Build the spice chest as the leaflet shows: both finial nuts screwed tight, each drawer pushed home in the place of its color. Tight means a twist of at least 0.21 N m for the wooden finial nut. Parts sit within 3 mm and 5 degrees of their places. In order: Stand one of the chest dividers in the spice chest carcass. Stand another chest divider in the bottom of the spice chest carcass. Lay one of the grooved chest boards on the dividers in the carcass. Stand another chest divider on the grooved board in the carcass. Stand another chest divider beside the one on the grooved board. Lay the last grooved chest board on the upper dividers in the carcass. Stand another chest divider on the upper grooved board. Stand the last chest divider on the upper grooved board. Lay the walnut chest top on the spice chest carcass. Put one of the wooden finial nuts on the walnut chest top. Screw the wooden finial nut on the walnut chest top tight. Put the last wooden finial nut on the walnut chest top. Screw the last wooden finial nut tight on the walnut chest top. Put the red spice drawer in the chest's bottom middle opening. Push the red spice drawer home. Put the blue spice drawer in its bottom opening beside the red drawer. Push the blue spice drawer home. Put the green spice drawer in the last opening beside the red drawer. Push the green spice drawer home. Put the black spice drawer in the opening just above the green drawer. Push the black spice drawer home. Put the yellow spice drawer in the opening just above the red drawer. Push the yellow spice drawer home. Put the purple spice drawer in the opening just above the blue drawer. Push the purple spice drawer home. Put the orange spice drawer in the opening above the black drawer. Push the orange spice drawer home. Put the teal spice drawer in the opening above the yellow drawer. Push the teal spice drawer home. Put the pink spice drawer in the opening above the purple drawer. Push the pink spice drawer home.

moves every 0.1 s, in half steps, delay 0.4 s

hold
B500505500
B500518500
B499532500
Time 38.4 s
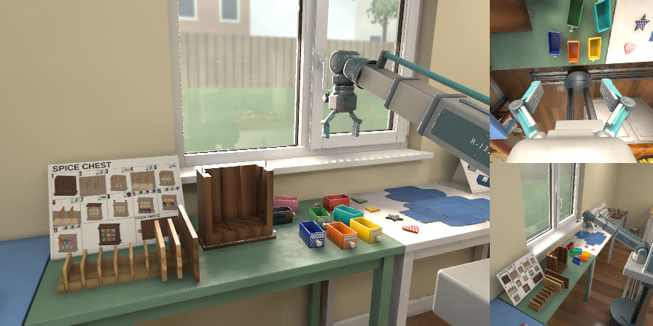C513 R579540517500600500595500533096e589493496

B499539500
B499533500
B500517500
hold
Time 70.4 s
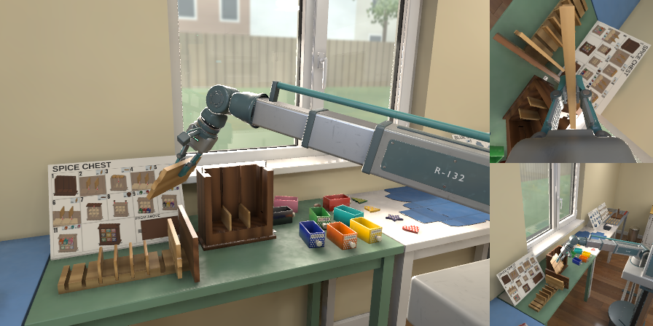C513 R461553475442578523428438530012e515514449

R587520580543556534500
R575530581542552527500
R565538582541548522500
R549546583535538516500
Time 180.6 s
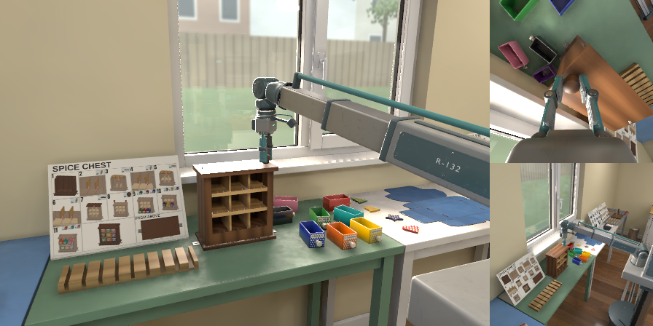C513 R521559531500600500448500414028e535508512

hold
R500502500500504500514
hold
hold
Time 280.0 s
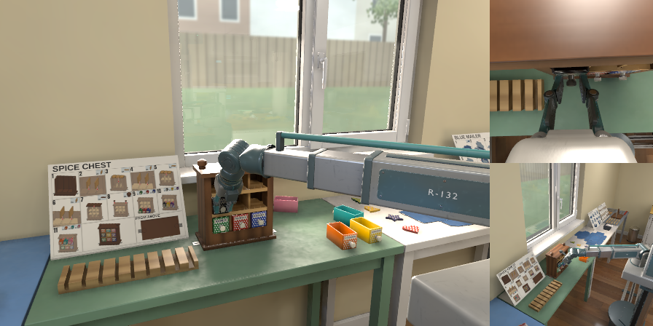C513 R486591499481582554594500534029e517545454

R506490485
R518482462
R537474443
R559472436
R587478451
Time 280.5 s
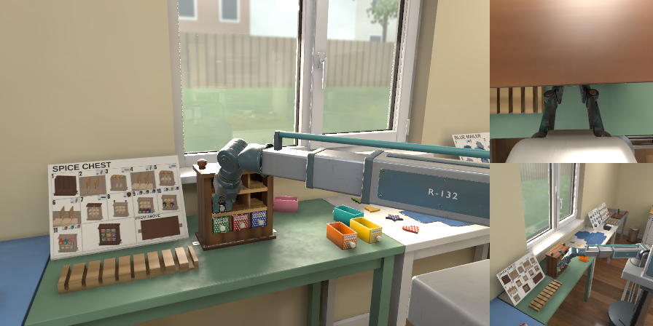C513 R485591500481582554594499534029e517545456

R613488471500500500507
R633496493
R643500508498500499516
R646506519
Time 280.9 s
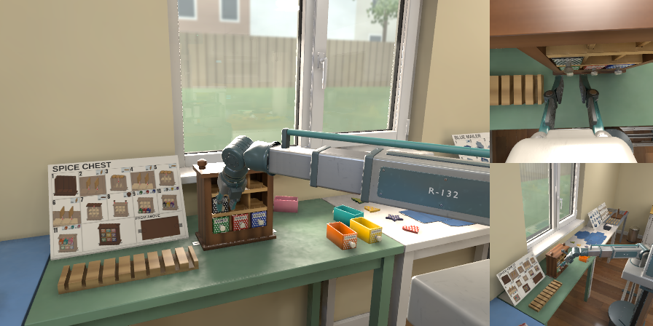C513 R490588493481582554594500534029e522542449

R645510525496500498513
R644512531494498499500
R643514533490498497512
R642516535489498494500
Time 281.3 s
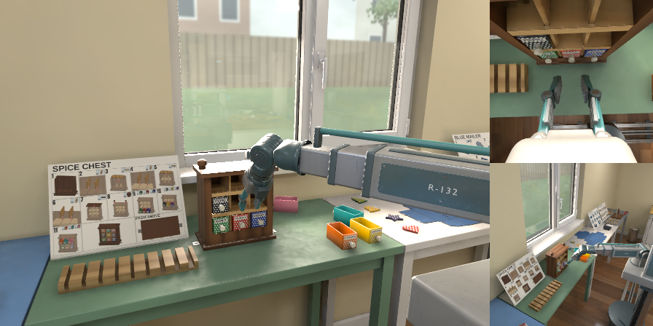C513 R509586490480582554594500534041e541541445

R641516537488498493512
R641518537488498493500
R643518537488498493505
R644518536487498495500
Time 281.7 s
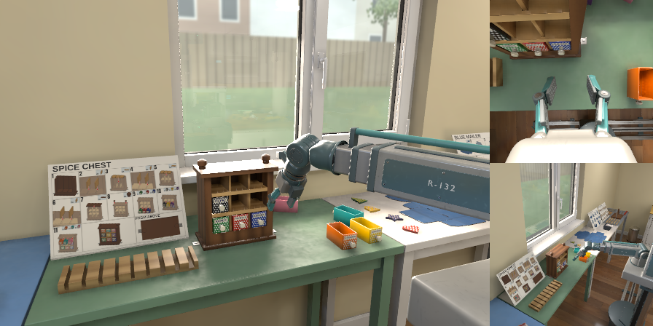C513 R533588495480584551594500535059e562542448

R643518533487498495500
R641520532487498495500
R641522532488498493500
R641528532489498494500
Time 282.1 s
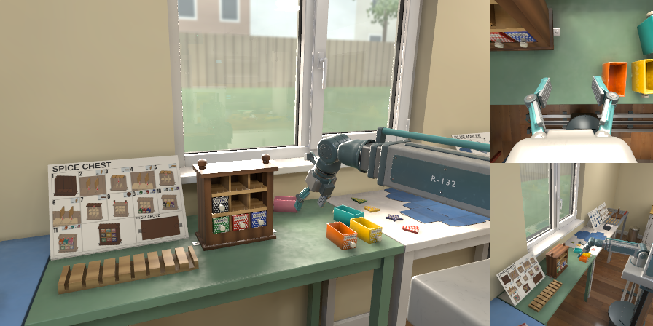C513 R556591501482587545593500537072e580542455

R639536533491498495500
R633546535
R622554535
R596560528
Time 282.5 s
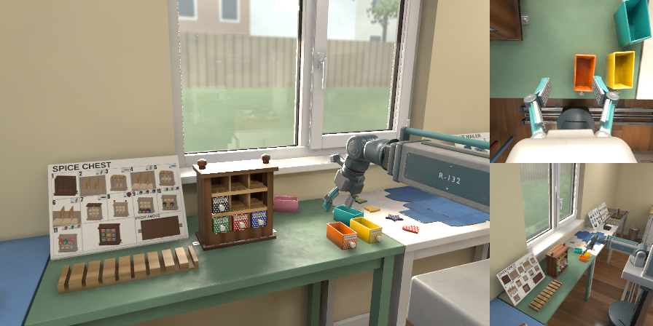C513 R579594506484591538592501538072e598543462

R567560519
R537546511
R520528506
hold
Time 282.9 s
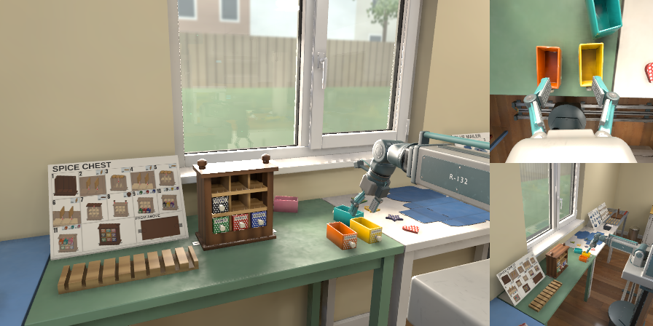C513 R601601512484593534592501539072e615548468

hold
hold
hold
hold
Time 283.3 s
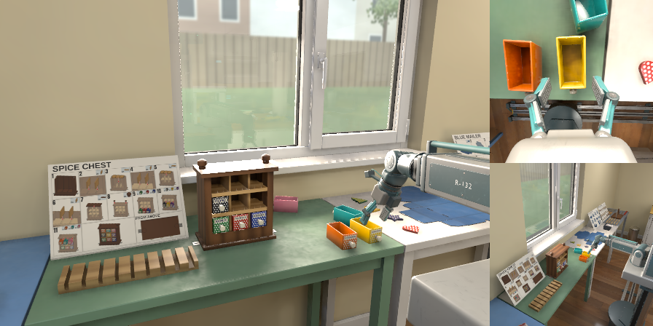C513 R610609515485593534592501539072e622554470

R500520500
R500540500
R500558500
R500560500
R500544500
hold
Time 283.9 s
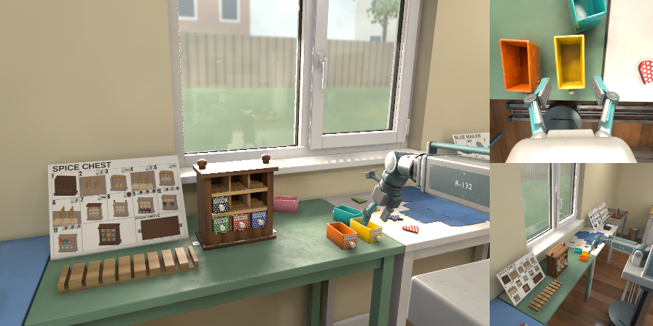C513 R610610515485593535592500539072e622555470

hold
R498500499500500500460
R498500499500500500460
R500500500500500500460
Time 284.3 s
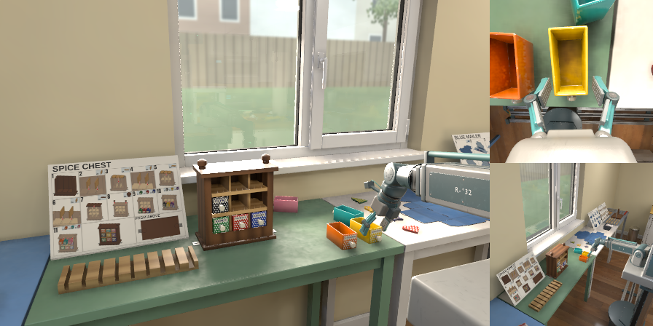C513 R610619515485593535592500539072e622562471

R500500500500500500460
R500500500500500500460
R500500500500500500490
R500500500500500500490
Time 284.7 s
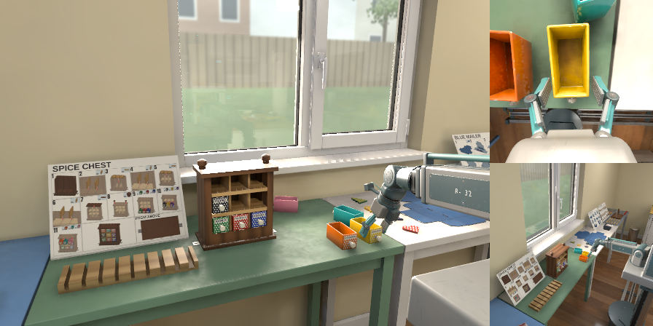C513 R610620515485593535592500539069e622563471

R500500500500500500490
hold
hold
hold
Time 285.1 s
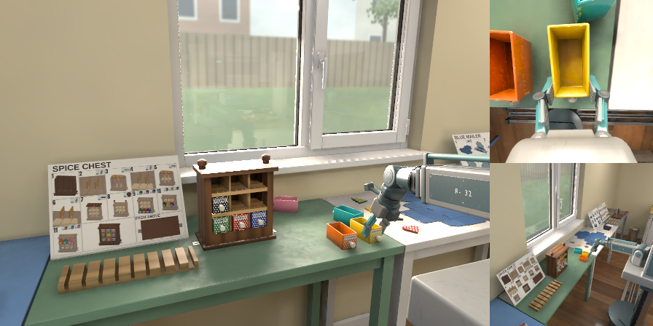C513 R610620515485593535592500539054e622563471

hold
R499476497
R497450496
R486418488
R471400482
R446398483
R421408487500502500500
R397426493
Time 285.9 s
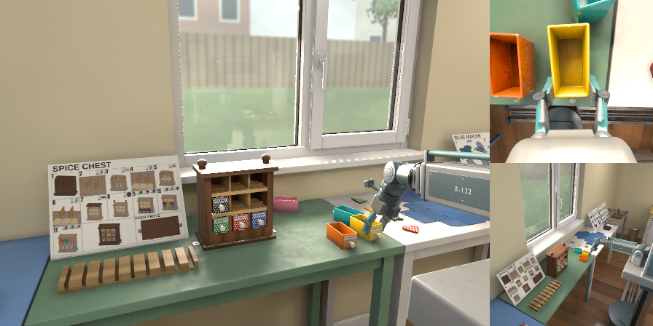C513 R610616514485593534592500539054e622561470

R381444494500502500500
R371458488
R368468480502502501500
R367476470
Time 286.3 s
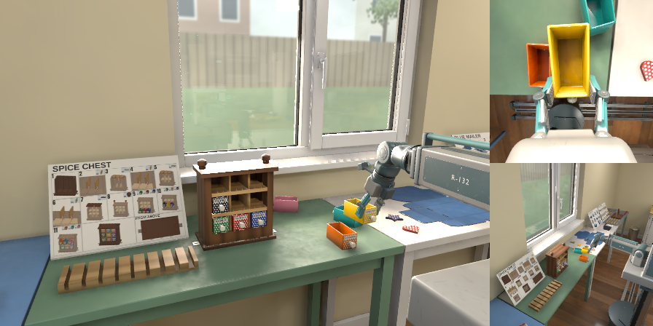C513 R601600512486593534592500538054e616548468

R367480461
R369484453
R372488448499502502500
R374490442
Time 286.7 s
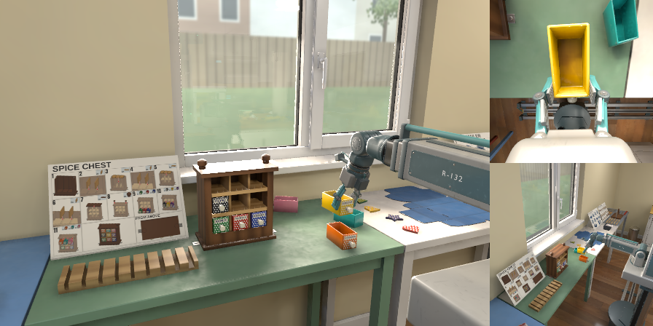C513 R580593510487593535593499537054e599542467

R374492438
R375494436500502500500
R376494434
R376496434
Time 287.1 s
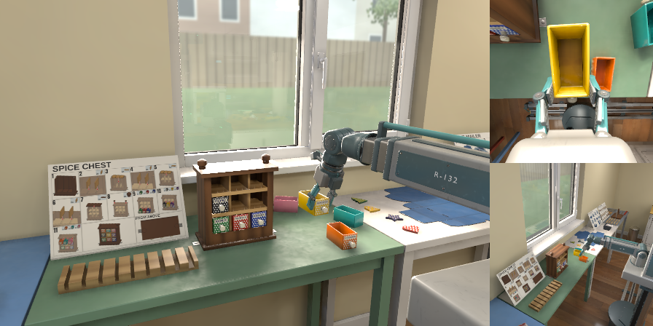C513 R559590502487593535593499536054e582539462

R378496435501502503500
R378498440
R382498449
R394500469
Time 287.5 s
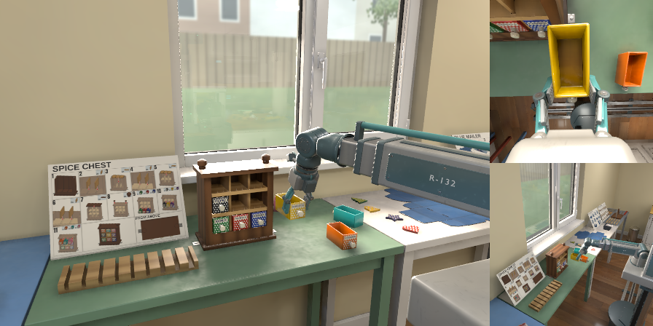C513 R539589492488593535594499535054e565539455

R413502493
R435502520
R456502536
R475502534
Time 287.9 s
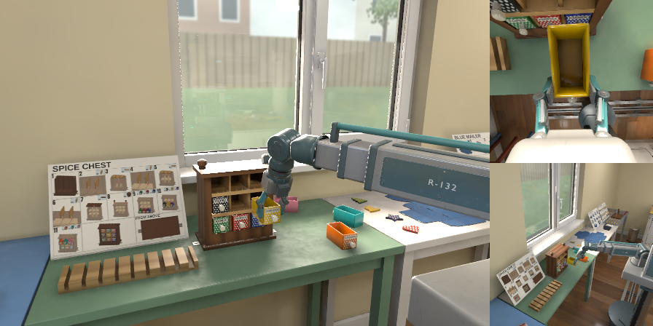C513 R519589483487593536594500534054e548538447

R488500523
R494500511
hold
hold
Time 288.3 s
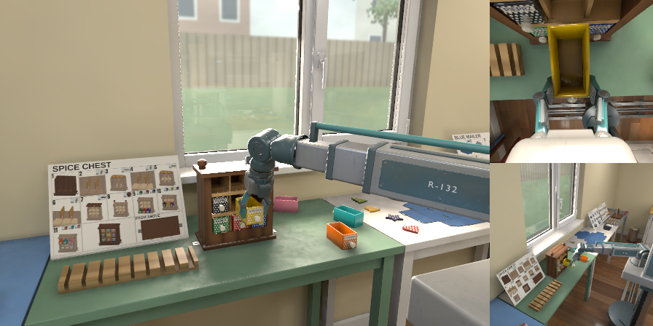C513 R508590485487593535594500534054e536538449

hold
R502498501
hold
hold
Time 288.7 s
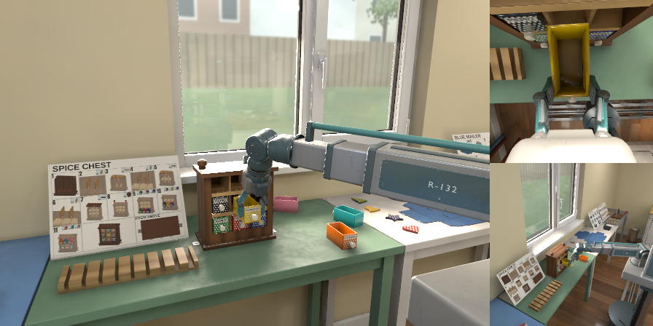C513 R507590487487593535594500535054e535539452

hold
R497500510
R493500521
R489500530
R487498536
R483498545
R479498557
R475500564
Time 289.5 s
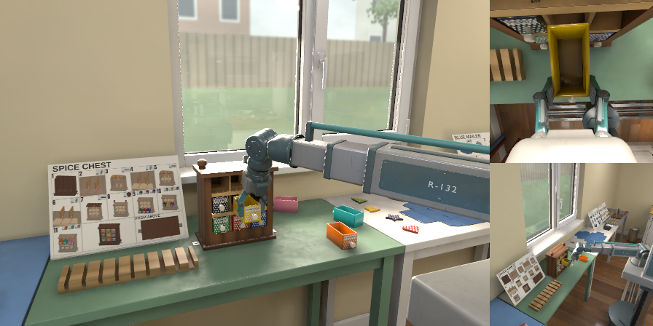C513 R507590489487593535594500534054e534539453

R476502562
R484502543
R492500523
hold
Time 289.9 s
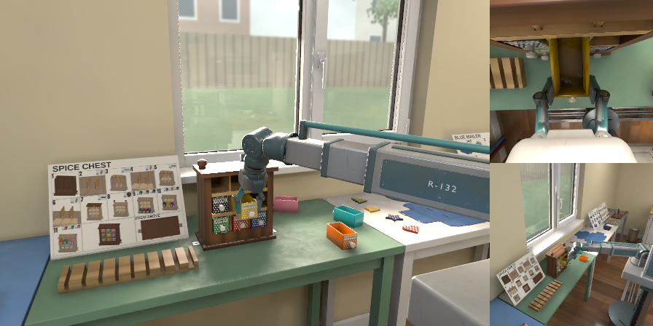C513 R505590496487593535594500535054e531539460

hold
hold
R500500500500500500512
hold
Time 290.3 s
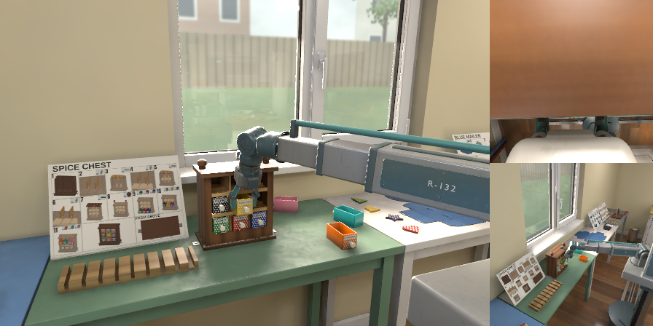C513 R501590504487593535594500535054e528539467

hold
hold
hold
hold
R503500490506500501500
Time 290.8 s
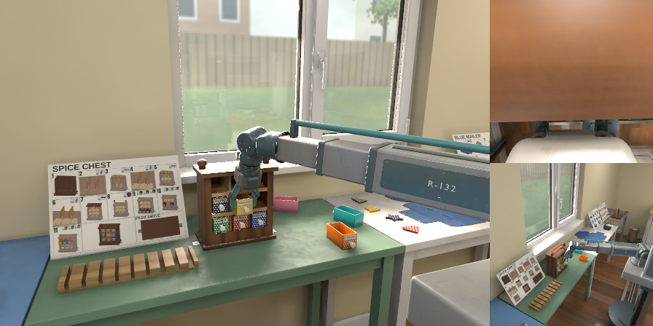C513 R502590504487593535594500535058e528539468

R510500473517500507500
R515500458528500511500
R520500449536500513500
R517500455532500512500
R511506467
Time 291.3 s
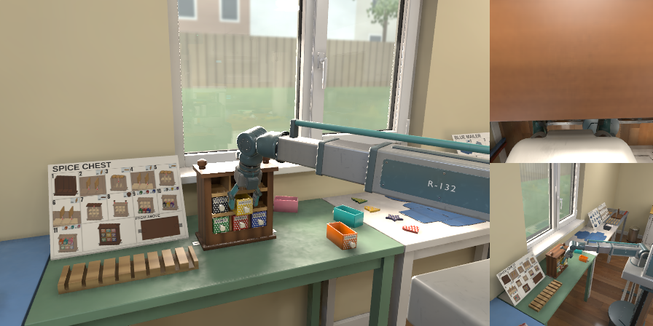C513 R502590504487592536594500535066e528539467

hold
R501506494
hold
hold
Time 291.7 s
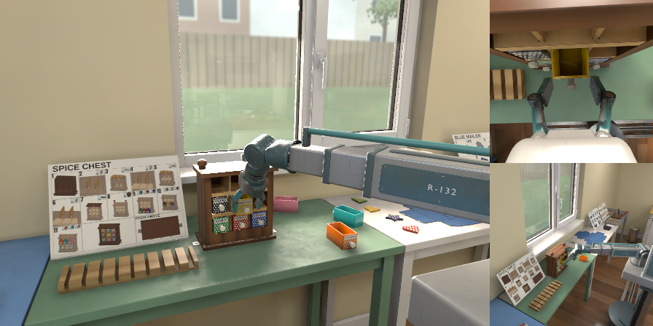C513 R504590497482584551594500534066e534543453

R500500500500500500462
hold
hold
hold
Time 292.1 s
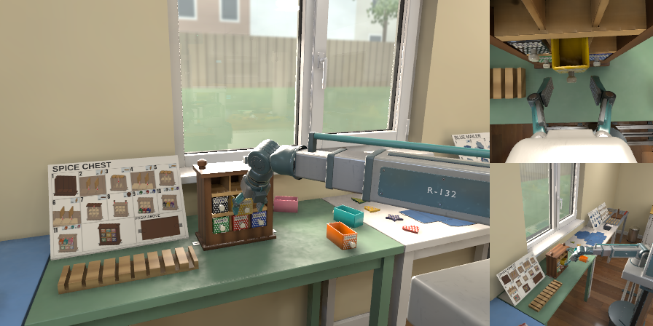C513 R505591495480582554594500534066e536545449

hold
hold
hold
hold
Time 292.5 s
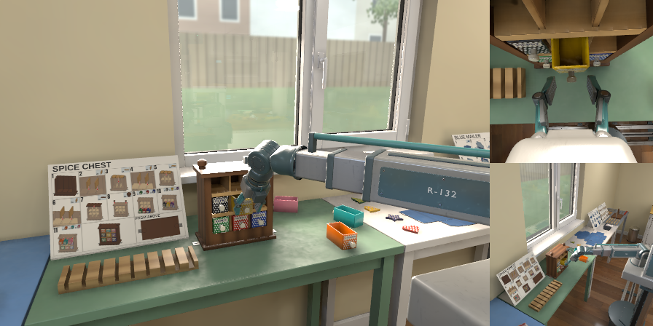C513 R505591495480582554594500534049e536545449

R498500508
R493500521
R487500536
R483500545
R482500547
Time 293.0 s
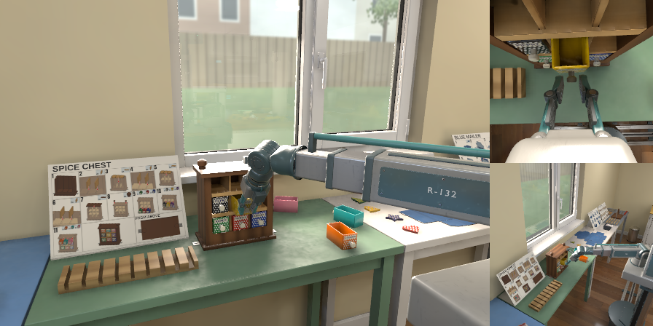C513 R505591495480582554594500534028e536545449

R484500543
R487500536
R489500528
R492500519
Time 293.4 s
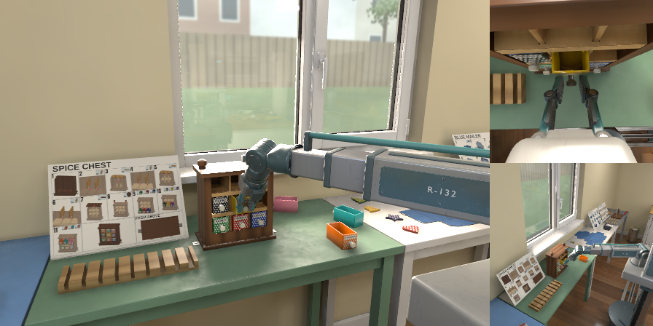C513 R503591500480582554594500534028e534545453

R496500512
hold
hold
R507490483
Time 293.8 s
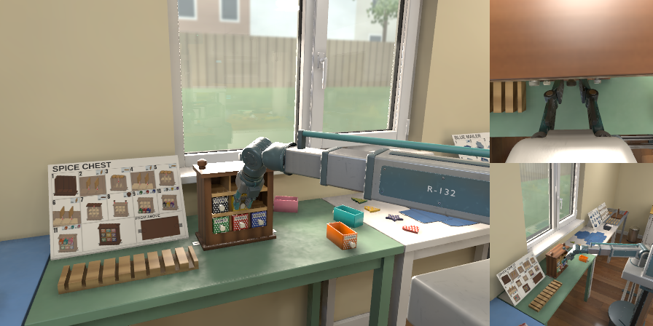C513 R501591506480582554594500534028e532545459

R516482461
R536474445
R557474444
R587480464500498500500
R612486489498492499497
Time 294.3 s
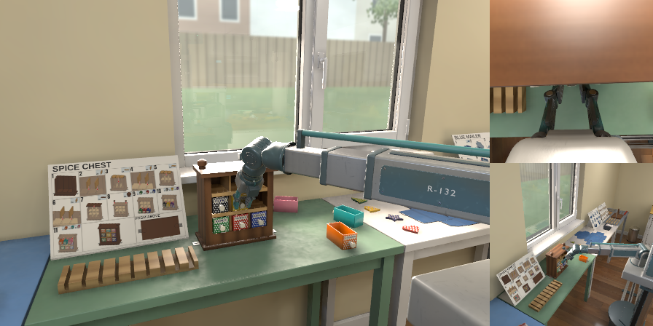C513 R501591505480582553594500534028e531545460

R628490518498478499500
R630494544496464500495
R617500574496450500500
R600506598495442502500
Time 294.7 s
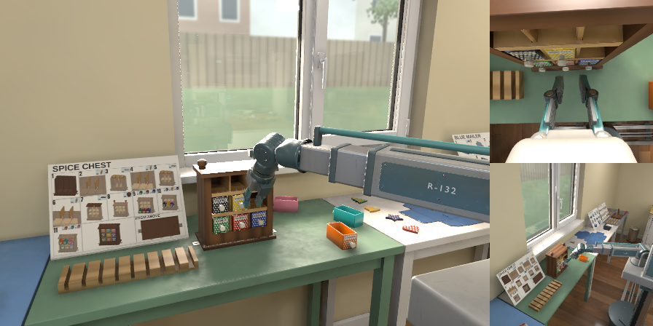C513 R511587498480582554594500535028e539541452

R572510620498438504500
R546514635499436506496
R516516640502434508500
R494520644504434509500
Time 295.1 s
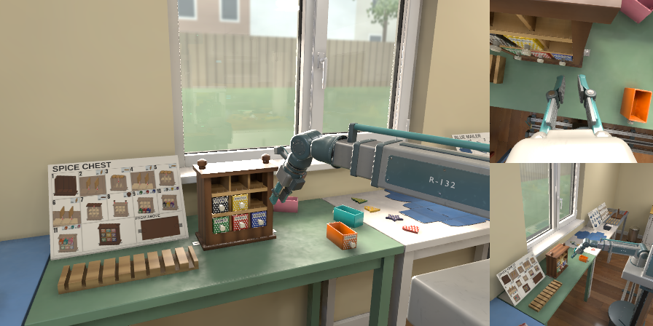C513 R531586505470583546585501553023e562540457

R473526640508436511500
R456530638509436514500
R442534630509438516500
R432540624511440517500
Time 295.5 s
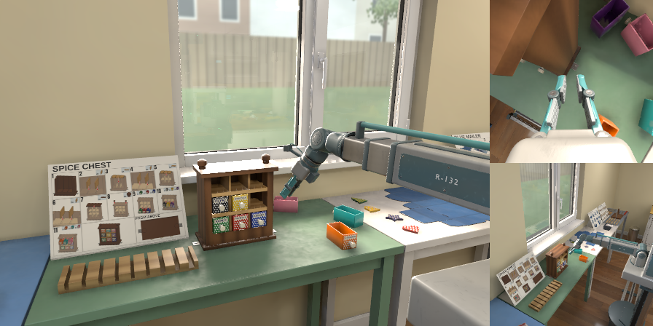C513 R538588526453582531560504580019e576542482

R424550614511446517500
R422556601510456515500
R434562578508472511500
R451558553503484506500
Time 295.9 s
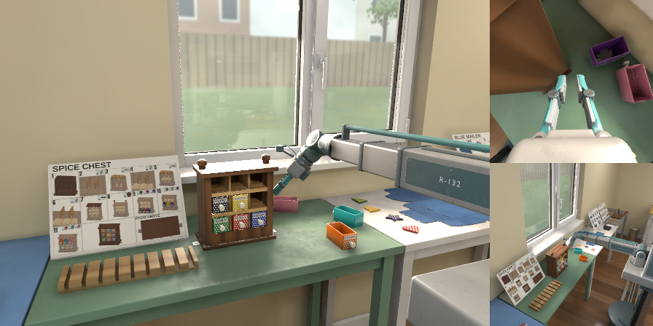C513 R531593548438577515528504596019e576548513

R472544528
R484526514
hold
hold
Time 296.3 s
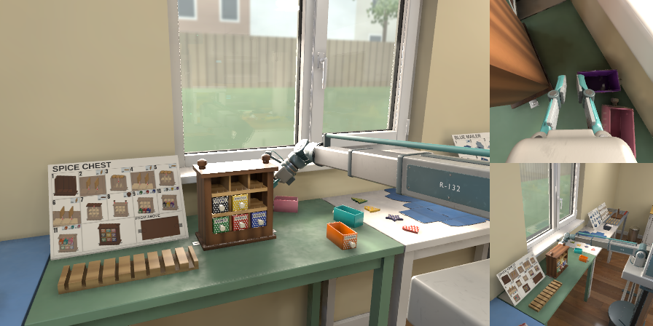C513 R519602564430571503505500600019e569558537

R500502500
hold
hold
R500518500
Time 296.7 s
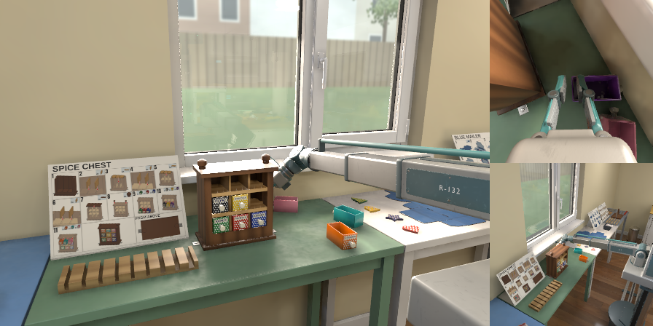C513 R516607567429571502503500600019e566564542

R502534501
R502550501
R503550504
R502538501
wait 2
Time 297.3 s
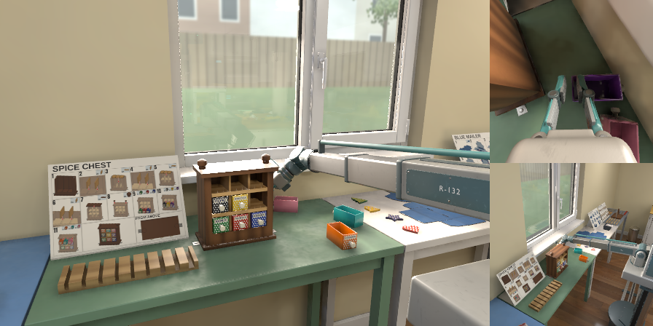C513 R517609567429571502503500600019e566566542

R500500500500500500481
hold
hold
hold
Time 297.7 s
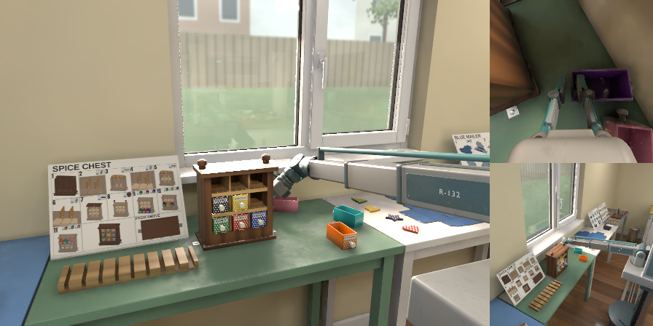C513 R517616567429571502503500600019e566572543

hold
hold
hold
hold
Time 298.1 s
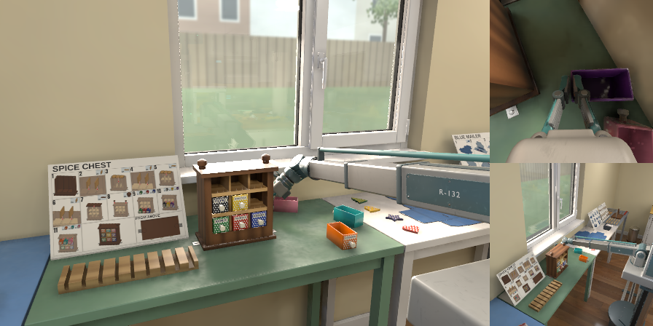C513 R517616567429571502503500600004e566572543

R498478499
R497452496
R492424489500512500500
R493408478502526501500
R500414466502542501500
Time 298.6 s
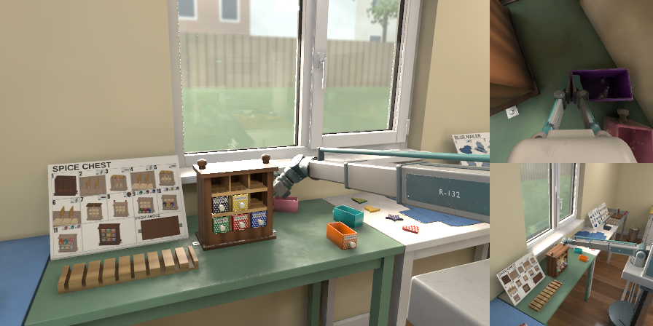C513 R517616567429571502503500600004e566572543

R516428457502556501500
R540456451502568501500
R558482447502576501500
R568510445502582501500
